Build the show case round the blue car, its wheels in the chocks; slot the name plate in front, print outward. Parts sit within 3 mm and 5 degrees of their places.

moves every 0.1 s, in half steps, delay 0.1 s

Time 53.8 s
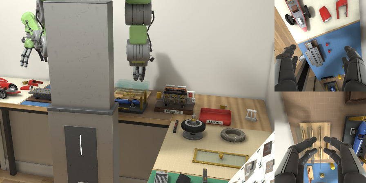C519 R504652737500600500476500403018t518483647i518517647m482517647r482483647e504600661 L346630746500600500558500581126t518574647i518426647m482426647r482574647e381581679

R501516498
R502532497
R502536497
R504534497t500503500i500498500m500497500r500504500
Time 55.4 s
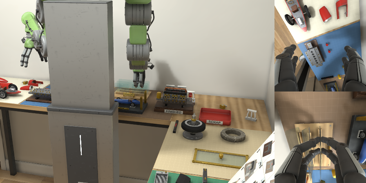C519 R504663737500600500476500403000t518495645i518507646m482507646r482495646e504604660 L346630746500600500558500581126t518574647i518426647m482426647r482574647e381581679

R502454497t500524485
R502426497
R501406494500502500500
R503402486500512500500
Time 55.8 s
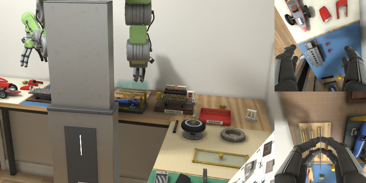C519 R504651737500600501476501403000t518495645i518507646m482507646r482495646e504601660 L346630746500600500558500581126t518574647i518426647m482426647r482574647e381581679

R506414473499524502500
R506442464499532502500
R507472458497538501500
R508492457498540499500
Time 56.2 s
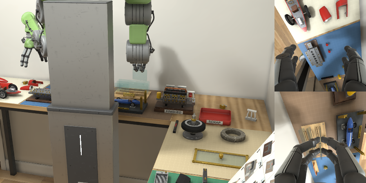C519 R505636732500600501459501409000t518495645i518507646m482507646r482495646e504595658 L346630746501600500558500581126t518574647i518426647m482426647r482574647e381581679

R508498457500540500500
R506500457499540502500
R507500458497540501500
R507500458498540499500
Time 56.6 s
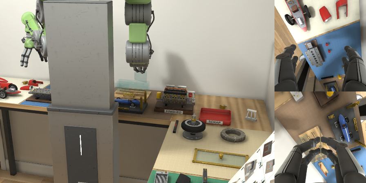C519 R506636723500600501434500425000t518495645i518507646m482507646r482495646e504598650 L346630746501600500558500581126t518574647i518426647m482426647r482574647e381581679

R507500458500540500500
R507500456499540502500
R507500456499540502500
R507500458498538499500
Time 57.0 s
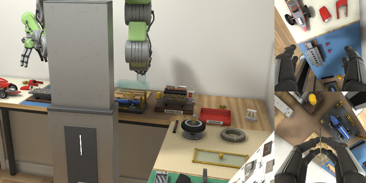C519 R508636714500600501415500447000t518495645i518507646m482507646r482495646e504600643 L346630746501600500558500581126t518574647i518426647m482426647r482574647e381581679

R507502458498538499500
R507500458500540500500
R507500458499540502500
R507500458499540502500
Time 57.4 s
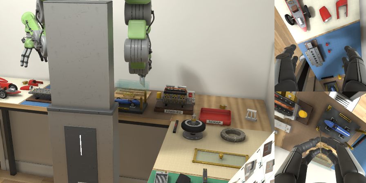C519 R509636706500600501403500474000t518495645i518507646m482507646r482495646e504602635 L346630746501600500558500581126t518574647i518426647m482426647r482574647e381581679

R506500457498540499500
R506500457498538499500
R507502458500538500500
R506502460500536500500
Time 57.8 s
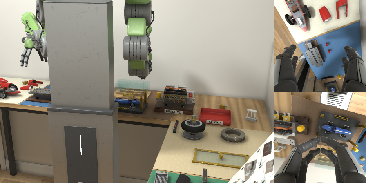C519 R510636698500600500400500502000t518495645i518507646m482507646r482495646e504602627 L346630746501600500558500581126t518574647i518426647m482426647r482574647e381581679

R506504464499532502500
R504506477499522502500
R503512486500512500500
R502516492
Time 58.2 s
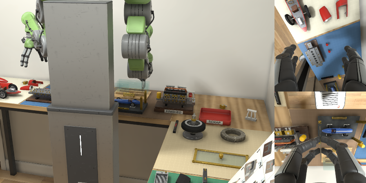C519 R511637692499600501403499522000t518495645i518507646m482507646r482495646e503603620 L346630746501600500558500581126t518574647i518426647m482426647r482574647e381581679

R502514497498502499500
R501508498
hold
hold
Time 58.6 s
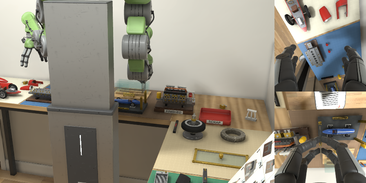C519 R511640691500600500403500524000t518495645i518507646m482507646r482495646e503605620 L346630746500600500558500581126t518574647i518426647m482426647r482574647e381581679

hold
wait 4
R502500497502500501500
R501502494
R500504491501500503500
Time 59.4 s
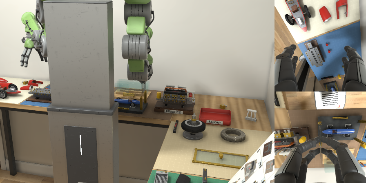C519 R511640691500600500403500524000t518495645i518507646m482507646r482495646e503605619 L346630746500600500558500581126t518574647i518426647m482426647r482574647e381581679

R500506491501500503500
R501508494501500503500e499502493
R502510497e499500493
R502510497e500502496
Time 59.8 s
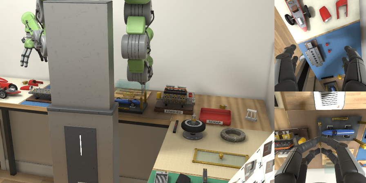C519 R511641690498600501403498524000t518495645i518507646m482507646r482495646e503606618 L346629746500600500558500581126t518574647i518426647m482426647r482574647e381581679

R502510497e500504496
R501510498e499502497
R501510498e499502497
R501508498e499502497
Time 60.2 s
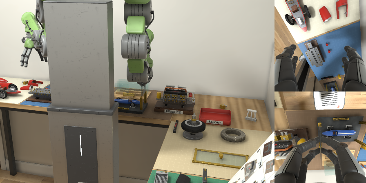C519 R511644690498600501403498524000t518495645i518507646m482507646r482495646e503606617 L346630746500600500558500581126t518574647i518426647m482426647r482574647e381581679

R501504498e499500497
Re498500499
hold
Rt500523485i500464474r500535475
R501502498
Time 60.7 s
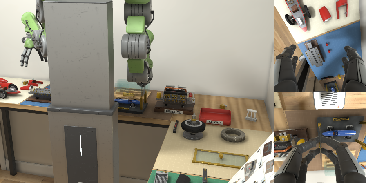C519 R510645690498600501403498524000t518495645i518507646m482507646r482495646e503606617 L346630746500600500558500581126t518574647i518426647m482426647r482574647e381581679

R502516497e500504496
R501532498e498508492
R501542498e498512492
R501544498
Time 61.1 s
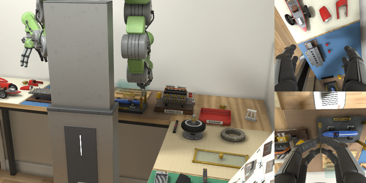C519 R511648690498600501403498524000t518495645i518507646m482507646r482495646e503607616 L346630746500600500558500581126t518574647i518426647m482426647r482574647e381581679

R501544498
R501540498
R501534498
R501524498t500518490i500472483m500471482r500528483
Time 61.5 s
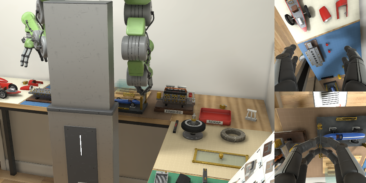C519 R511657690498600500403498524000t518495645i518507646m482507646r482495646e503611615 L346629746500600500558500581126t518574647i518426647m482426647r482574647e381582679

R501512498t500506497i500489495m500489495r500510495
R501504498t500499500i500501500m500501500r500499500
Rt500499500r500499500
Rt500499500i500502500m500502500r500499500
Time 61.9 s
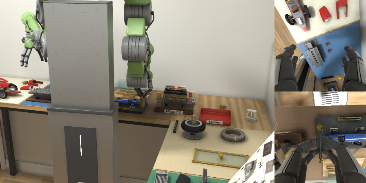C519 R510661690498600500403498524000t518493646i518508646m482508646r482493647e503612614 L346630746500600500558500581126t518574647i518426647m482426647r482574647e381582679

Rt500498500i500502500m500502500r500499500
Rt500495500i500505500m500505500r500493500
Rt500492500i500507500m500507500r500490499
Rr500492500
Rr500496500
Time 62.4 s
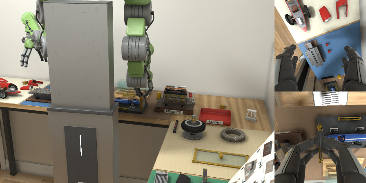C519 R511661690498600501403498524010t518488646i518513646m482513646r482487646e503612614 L346630746500600500558500581126t518574647i518426647m482426647r482574647e381582679

hold
hold
R501474498
R500448500500498500500
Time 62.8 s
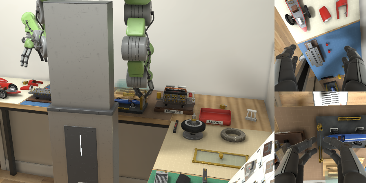C519 R510660690498600500403498524017t518484646i518517646m482517647r482483646e503612614 L346630746500600500558500581126t518574647i518426647m482426647r482574647e381582679

R490438513500486500500
R482446529500474500500
R476466539500466500500
R474486543500464500500
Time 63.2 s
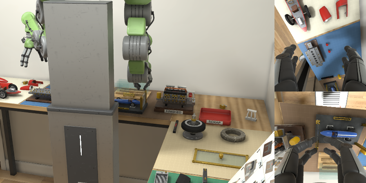C519 R508649694498600501401498512017t518484646i518517646m482517647r482483646e503607619 L346630745500600500558500581126t518574647i518426647m482426647r482574647e381582679

R474496543500462500500
R474498543502462501500
R475500541503464499500
R475500541503464499500
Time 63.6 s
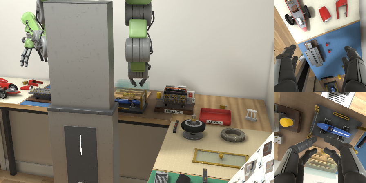C519 R502648704498600500401498484017t518484646i518517646m482517647r482483646e503605628 L346630746500600500558500581126t518574647i518426647m482426647r482574647e381582679

R474498543500462500500
R474498543500462500500
R474498543502464501500
R474498543502464501500
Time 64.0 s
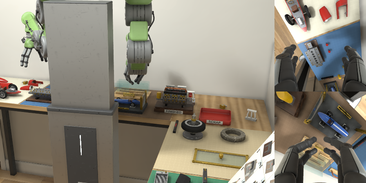C519 R496648713499600499409499458017t518484646i518517646m482517647r482483646e502604637 L346630746500600500558500581126t518574647i518426647m482426647r482574647e381582679

R475498541502462501500
R475498541503462499500
R475498541503464499500
R474498543502464501500
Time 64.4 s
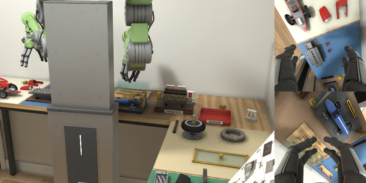C519 R490648723500600500424500435017t518484646i518517646m482517647r482483646e500601646 L346630746500600500558500581126t518574647i518426647m482426647r482574647e381582679

R474498543502462501500
R474498543502462501500
R475498541503464499500
R475498541503464499500
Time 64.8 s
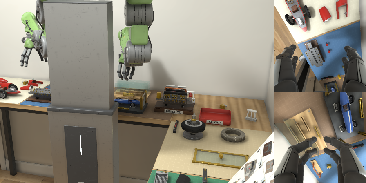C519 R485648732499600500444499417017t518484646i518517646m482517647r482483646e497598656 L346630746500600500558500581126t518574647i518426647m482426647r482574647e381582679

R475498541500464500500
R476498539500464500500
R480502532502472501500
R487506523502480501500
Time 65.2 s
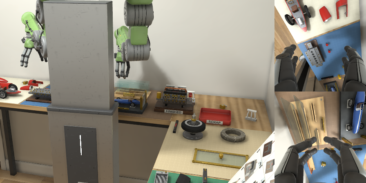C519 R479648741500600499468499405017t518484646i518517646m482517647r482483646e494594665 L346630746500600500558500581126t518574647i518426647m482426647r482574647e382582679

R493514512502486501500
R497518505503492499500
R500512500
hold
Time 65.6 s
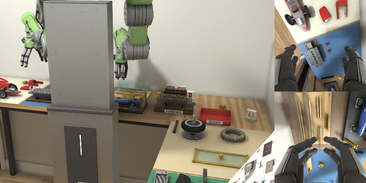C519 R477652744500600500476500403017t518484646i518517646m482517647r482483646e493593668 L346630746500600500558500581126t518574647i518426647m482426647r482574647e382582679

R501498498
hold
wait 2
R501514498
R501530498
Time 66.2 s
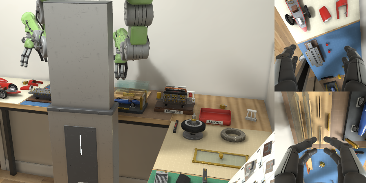C519 R477652744500600500476500403017t518484646i518517646m482517647r482483646e493594668 L346630746501600500558500581126t518574647i518426647m482426647r482574647e382582679

R502536497499500502500
R501532498t500502500i500498500m500497500r500502500
R501530498t500504500i500496500m500495500r500504500
R500528496r500505500
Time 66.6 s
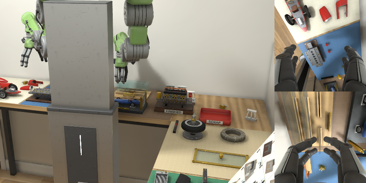C519 R477658744500600500476500403017t518484646i518517646m482517647r482484646e493596668 L346630746500600500558500581126t518574647i518426647m482426647r482574647e382582679

R502516497t500504500i500496500m500495500r500505500
Rt500504500i500496500m500495500r500505500
Ri500496500m500495500r500505500
Rt500504500i500496500m500495500r500505500
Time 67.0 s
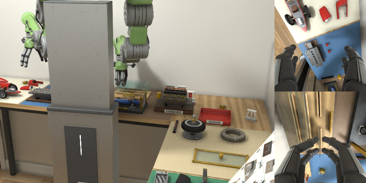C519 R477662744500600500476500403007t518489646i518512646m482511647r482489646e493597668 L346630746500600500558500581126t518574647i518426647m482426647r482574647e382582679

Rt500504500i500496500m500495500r500505500
Ri500496501m500499500r500500499
Rt500500499i500499500m500497499r500502499
Rt500510495i500485492m500482491r500517492
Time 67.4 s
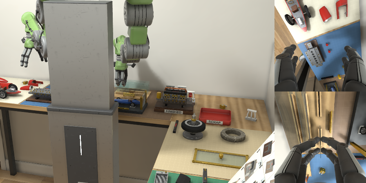C519 R477662744500600500476500403001t518492647i518509647m482508648r482492647e493597668 L346630746500600500558500581126t518574647i518426647m482426647r482574647e382582679

Rt500520489i500472482m500469481r500530482
Rt500526484i500464474m500462472r500538473
Ri500465476m500463473r500537474
hold
hold
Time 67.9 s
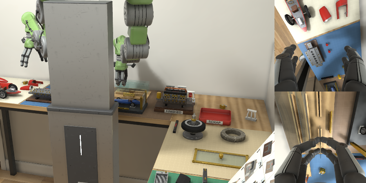C519 R477662744500600500476500403000t518494645i518507646m482506646r482494646e493597668 L346630746500600500558500581126t518574647i518426647m482426647r482574647e382582679

Rr500536475
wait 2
R501478498
R501452498
R501422498
R501406494500502500500e498458503 Le499502502
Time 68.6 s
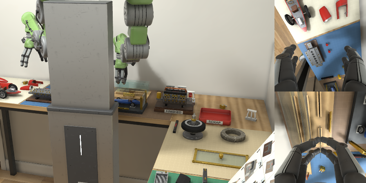C519 R477658744500600500476500403000t518494645i518507646m482506646r482494646e493596668 L346630746500600500558500581126t518574647i518426647m482426647r482574647e382582679

R496402486500512500500
R493414475500524500500
R489444466498532499500
R487470463498538499500
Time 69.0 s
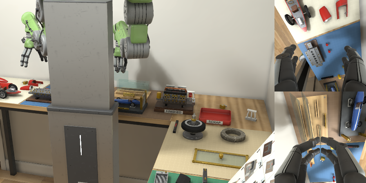C519 R476639742499600501468501405000t518494645i518507646m482506646r482494646e493589666 L346630746501600500558500581126t518574647i518426647m482426647r482574647e381582679

R487490463498540499500
R487498463500540500500
R487500463499540502500
R487500463499540502500
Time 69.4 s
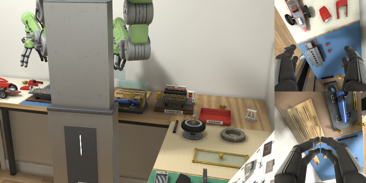C519 R473635736500600501446501416000t518494645i518507646m482506646r482494646e492591661 L346630746501600500558500581126t518574647i518426647m482426647r482574647e381582679

R487500463498540499500
R487500463498538499500
R487500463500538500500
R487500463499540502500
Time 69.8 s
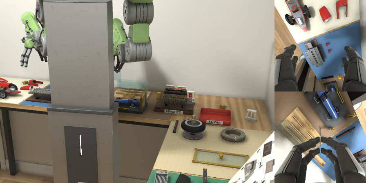C519 R470636727500600500422500438000t518494645i518507646m482506646r482494646e492594656 L346630746501600500558500581126t518574647i518426647m482426647r482574647e381582679

R487500463499540502500
R488500461500540500500
R488500461500540500500
R487500463500540500500
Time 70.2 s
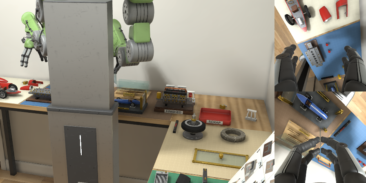C519 R467636720500600501407500463000t518494645i518507646m482506646r482494646e492597650 L346630746501600500558500581126t518574647i518426647m482426647r482574647e381582679

R487500463498538499500
R487500463497538501500
R487500463499540502500
R487500463500540500500
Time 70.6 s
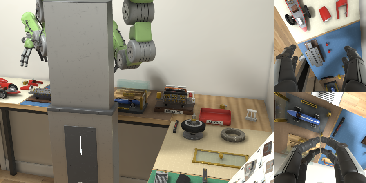C519 R463636712500600500400500491000t518494645i518507646m482506646r482494646e492599645 L346630746501600500558500581126t518574647i518426647m482426647r482574647e381582679

R489502466500536500500
R490504469500530500500
R494508478500522500500
R498510487499512502500
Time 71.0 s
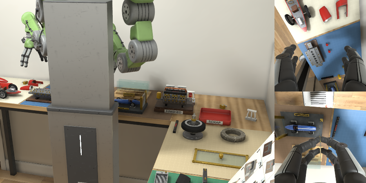C519 R461636705500600501402500518000t518494645i518507646m482506646r482494646e492602640 L346630746500600500558500581126t518574647i518426647m482426647r482574647e381582679

R498512495
R499514497500502500500
Rt500523486i500465475
R502502497
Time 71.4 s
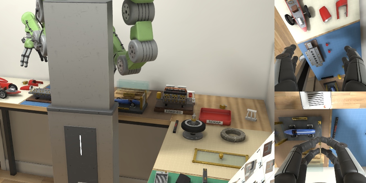C519 R460639704500600500403500523000t518494645i518507646m482506646r482494646e492604639 L346630746500600500558500581126t518574647i518426647m482426647r482574647e381582679

hold
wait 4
R502500497
R501502494
R500504491499500502500
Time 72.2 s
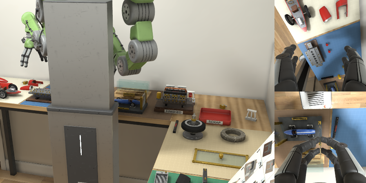C519 R460640704500600500403500524000t518494645i518507646m482506646r482494646e492605639 L346630746500600500558500581126t518574647i518426647m482426647r482574647e381582679

R501506489
R501506489e503500495
R501508494500498500500e503496495
R502508497e502496497 Le499500502
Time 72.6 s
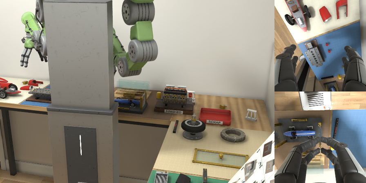C519 R460641702499600500403499524000t518494645i518507646m482506646r482494646e493606638 L346630746500600500558500581126t518574647i518426647m482426647r482574647e381582679

R502510497e500502500
R502508497e500504500
R501508498e501500498
R501508498e501498498 Le499500502
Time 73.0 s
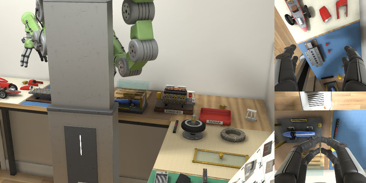C519 R460643702499600500403500523000t518494645i518507646m482506646r482494646e493606637 L346630746501600500558500581126t518574647i518426647m482426647r482574647e381582679

R502510497e501500498
R502510497e501502498 Le499504502
hold
hold
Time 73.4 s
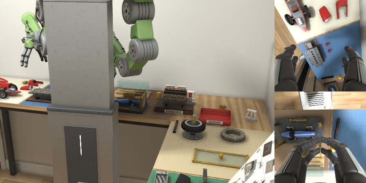C519 R460645702500600500403500523000t518494645i518507646m482506646r482494646e494605637 L346630746501600500558500581126t518574647i518426647m482426647r482574647e381582679

hold
hold
R500516496
R500532496e500526500
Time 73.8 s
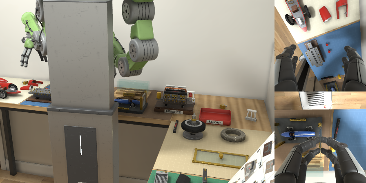C519 R460645702499600500403500523000t518494645i518507646m482506646r482494646e494605637 L346630746500600500558500581126t518574647i518426647m482426647r482574647e381582679

R502542497
R502544497
R500542496
R500542496
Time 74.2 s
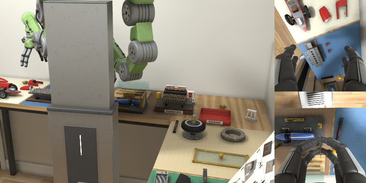C519 R460653702500600500403500523000t518494645i518507646m482506646r482494646e494611636 L346630746500600500558500581126t518574647i518426647m482426647r482574647e381583679

R500536496
R500528496t500518490i500472482m500471482r500528483
Rt500506497i500490495m500489495r500510495
R500504496t500499500i500501500m500501500r500499500
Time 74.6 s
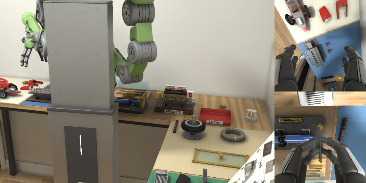C519 R460661702500600500403500523000t518494645i518507645m482506646r482494646e495614635 L346630746500600500558500581126t518574647i518426647m482426647r482574647e381583679

Rt500499500i500501500
Rt500499500i500502500m500502500r500499500
Rt500498500i500502500m500502500r500499500
Rt500494500i500505500m500507500r500494500
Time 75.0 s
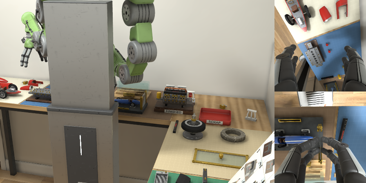C519 R460661702499600500403500523001t518492646i518509646m482508647r482491646e495614635 L346630746500600500558500581126t518574647i518426647m482426647r482574647e381583679

Rt500491500i500507500m500508500r500491500
Rt500494501
Ri500504501r500496500
hold
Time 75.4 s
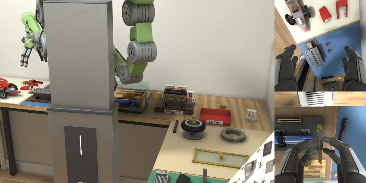C519 R460661702499600500403500523016t518483646i518515646m482516647r482483646e495614635 L346630746500600500558500581126t518574647i518426647m482426647r482574647e381583679

hold
R503470499
R505442503500498500500
R515436513500484500500
R529448526500470500500
